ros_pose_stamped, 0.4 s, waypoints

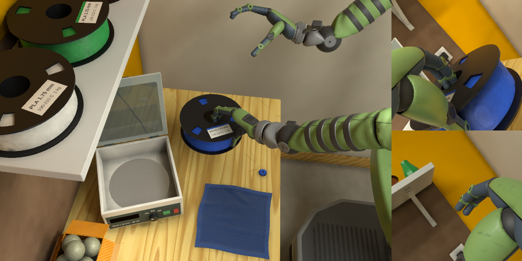R 663 -221 397, 86 49 -15, 51 -78 36, 118, tips 15 -28 141, 23 110 144, 6 110 144. L 682 -14 178, 45 -17 -88, -67 59 -45, 73, tips 14 -4 147, 22 -92 144, 7 -91 145. Camera 679 717 1122, 8 -61 -79, -99 -14 0
right_pose: {position: {x: 0.6630, y: -0.2213, z: 0.3966}, orientation: {x: -0.687, y: -0.325, z: -0.648, w: 0.048}}
right_gripper: {position: 0.1181}
right_thumb: {thumb_x: 0.0151, thumb_y: -0.0277, thumb_z: 0.1408}
right_index: {index_x: 0.0232, index_y: 0.1102, index_z: 0.1438}
right_middle: {middle_x: 0.0062, middle_y: 0.1104, middle_z: 0.1438}
left_pose: {position: {x: 0.6821, y: -0.0142, z: 0.1784}, orientation: {x: -0.419, y: 0.874, z: -0.177, w: 0.170}}
left_gripper: {position: 0.0725}
left_thumb: {thumb_x: 0.0144, thumb_y: -0.0037, thumb_z: 0.1471}
left_index: {index_x: 0.0216, index_y: -0.0917, index_z: 0.1443}
left_middle: {middle_x: 0.0068, middle_y: -0.0907, middle_z: 0.1447}

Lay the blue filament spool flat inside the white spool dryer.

right_pose: {position: {x: 0.6629, y: -0.2207, z: 0.3967}, orientation: {x: -0.687, y: -0.325, z: -0.649, w: 0.047}}
left_pose: {position: {x: 0.7106, y: 0.0805, z: 0.1922}, orientation: {x: -0.455, y: 0.853, z: -0.177, w: 0.183}}
left_gripper: {position: 0.0580}
left_thumb: {thumb_x: 0.0154, thumb_y: -0.0227, thumb_z: 0.1491}
left_index: {index_x: 0.0226, index_y: -0.0747, index_z: 0.1433}
left_middle: {middle_x: 0.0048, middle_y: -0.0797, middle_z: 0.1427}
